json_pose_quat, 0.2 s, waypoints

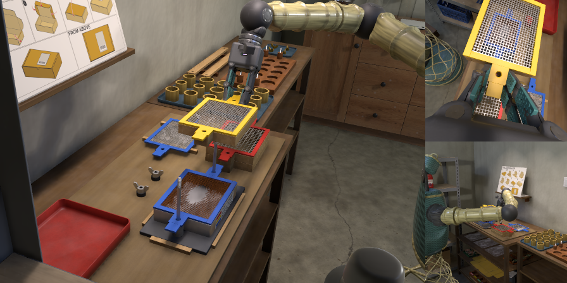R 676 -102 209, -1 53 -85, 100 1 0, 31. Base. Camera 357 951 675, 30 -83 -48, -93 -37 6
{"arm": {"position": [0.676, -0.102, 0.209], "rotation": [0.194, -0.676, -0.685, -0.192], "gripper": 0.031}, "base": [0.000, 0.000, 0.000]}

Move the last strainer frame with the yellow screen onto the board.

{"arm": {"position": [0.677, -0.167, 0.208], "rotation": [0.193, -0.678, -0.684, -0.189], "gripper": 0.000}}
